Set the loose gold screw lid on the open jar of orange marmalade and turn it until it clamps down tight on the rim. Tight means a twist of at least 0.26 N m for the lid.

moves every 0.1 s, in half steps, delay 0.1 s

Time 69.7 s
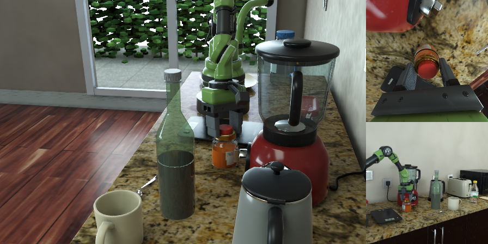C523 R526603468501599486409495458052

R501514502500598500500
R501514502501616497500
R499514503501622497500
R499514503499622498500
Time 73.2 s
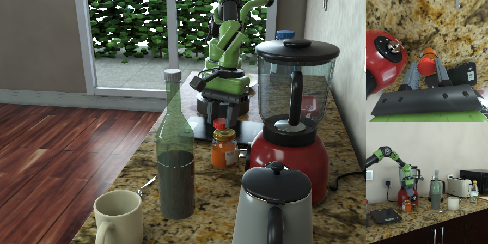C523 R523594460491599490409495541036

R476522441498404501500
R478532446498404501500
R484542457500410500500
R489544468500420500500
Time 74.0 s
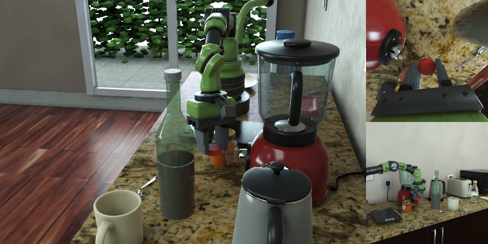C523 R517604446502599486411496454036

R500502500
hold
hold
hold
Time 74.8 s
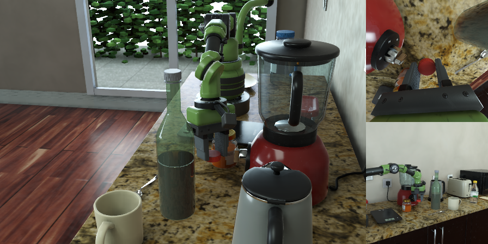C523 R517609446502599486411496454036

R500564500
R500560500
R500548500
R500534500
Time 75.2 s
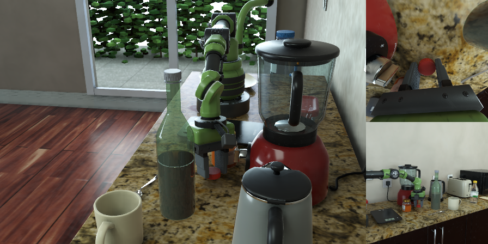C523 R517620446502599486411496454036

R500520500
R500510500
R499504498
hold
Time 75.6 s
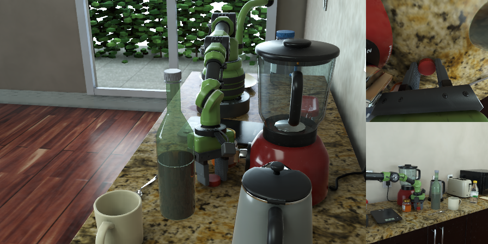C523 R517622446502599486411495454036

hold
hold
R500500500500500500512
hold
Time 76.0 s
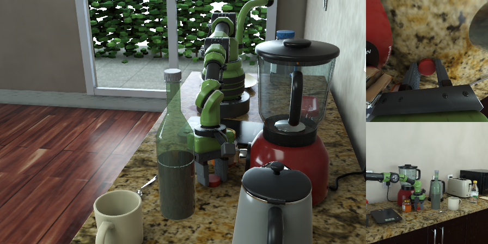C523 R517622446502599486411495454040

hold
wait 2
R501492502
R501480502
R499462503
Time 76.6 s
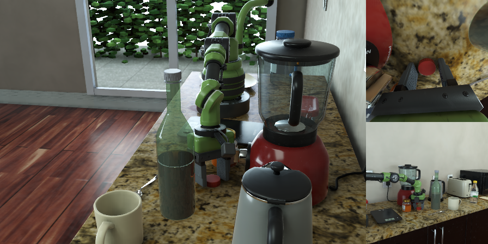C523 R517622446502599486411495454048

R500446504501494502500
R502432508501474506500
R503424512503448510500
R507422519505422511500
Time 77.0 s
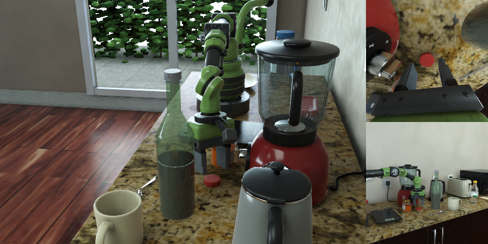C523 R517612447501599487416494446048

R509424527508408512522
R515432540508400512500
R520442550509398509500
R525462561509396509500
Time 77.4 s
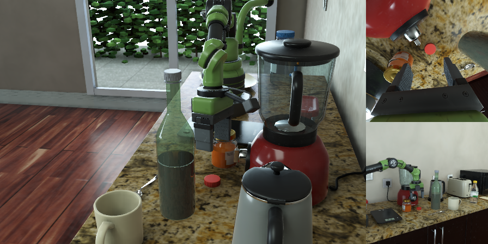C523 R519598452500600491459492409070

R529482568510396506500
R530502566509396505500
R525514557511402504500
R517520540508424503500
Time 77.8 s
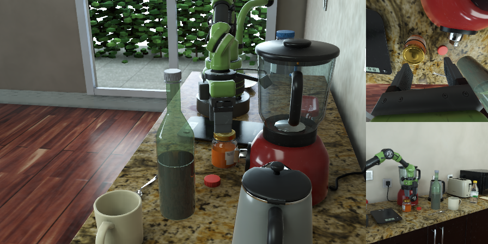C523 R524595464500600497522497403070

R513518527505450502500
R507512514503474501500
hold
hold
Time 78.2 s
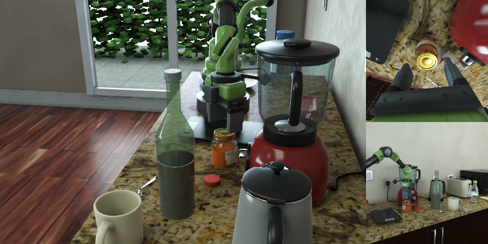C523 R526598468500600500550500414070

hold
R500510500
R500520500
R500528500
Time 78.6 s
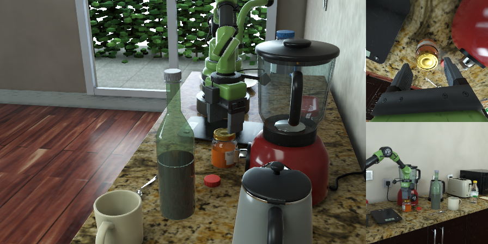C523 R526599468500600500551500414070

R500528500
R500520500
R500512500
R500506500
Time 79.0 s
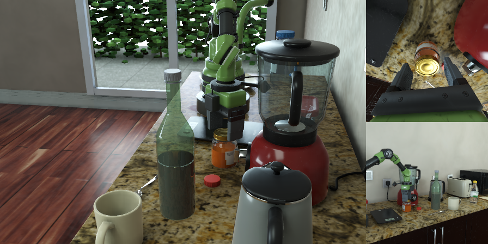C523 R526603468500600500551500414070

hold
hold
R500500500500500500460
R500500500500500500460
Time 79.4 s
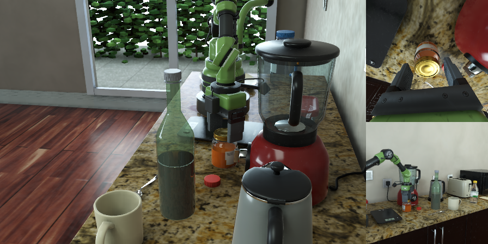C523 R526604468500600500551500414070

R500500500500500500460
R500500500500500500490
R500500500500500500490
R500504500500500500490
R500510500500502500500
R501514502500516500500
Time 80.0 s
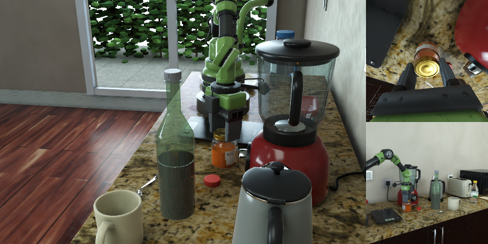C523 R526604468500600500550500414053

R501516502499536498500
R502518504501570497500
R501518502499600498500
R501518502499618498500
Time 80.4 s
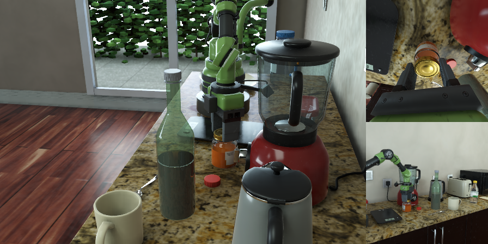C523 R526604468500600500516500401053

R501518502499624498500
R501518502499624498500
R501518502499624498500
R501518502500624500500
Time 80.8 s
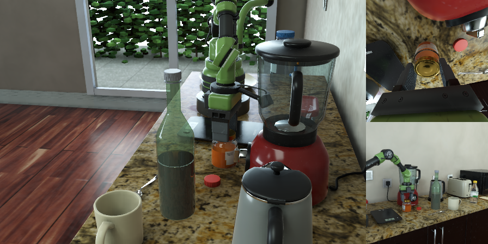C523 R526604468500600500444500417053

R502518504500626500500
R500520504500626500500
R500522504500626500500
R499522503500626500500
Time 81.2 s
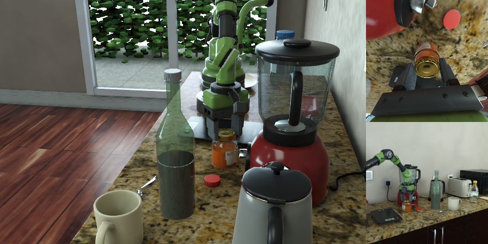C523 R527604468500600500402500480053

R499524503500626500500
R500526504502624499500
R500526504502624499500
R500526504502626499500
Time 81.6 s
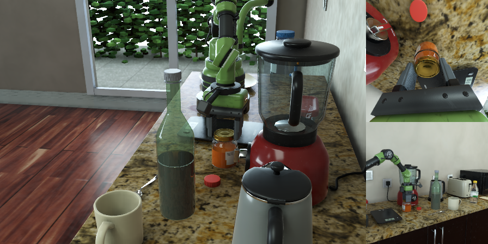C523 R526604468500600500416500554053

R500526504502620499500
R502526504502594499500
R502528504502564499500
R502528504500538500500
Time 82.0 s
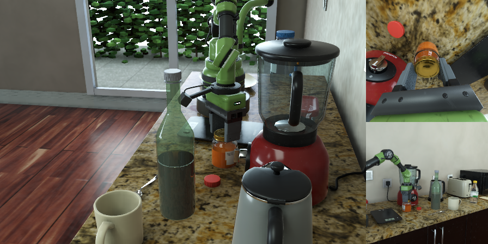C523 R526604468500600500461500592053

R501528506502526499500
R501530506502518499500
R500530504502514499500
R500530504502510499500
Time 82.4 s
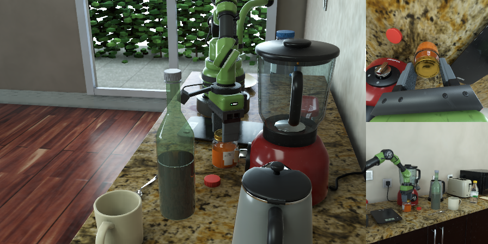C523 R527604468500600500473500596053

hold
hold
R501530506
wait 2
R500534504502502499500
R500536504502506499500
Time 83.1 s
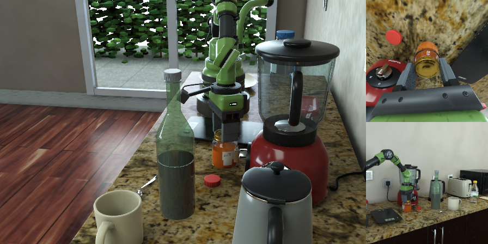C523 R526604468500600500475500597053

R500538504502520499500
R501538506502530499500
R501538506502526499500
hold
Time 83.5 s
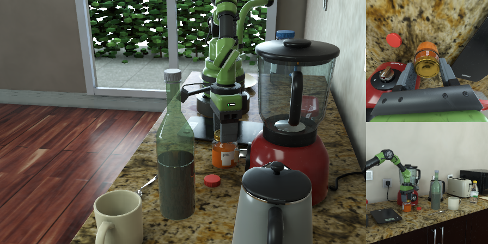C523 R526605468500600499487501599053

R501538506502506499500
hold
hold
R500544509502506499500
R500550509502512499500
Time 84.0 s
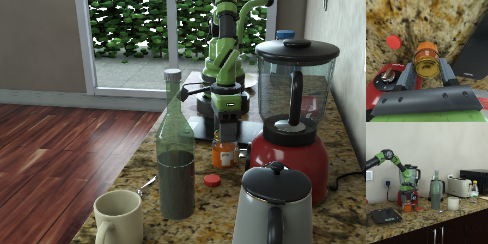C523 R526605468500600499489501599053

R501552511502520499500
R501554511504526498500
R500500500500496500500
hold
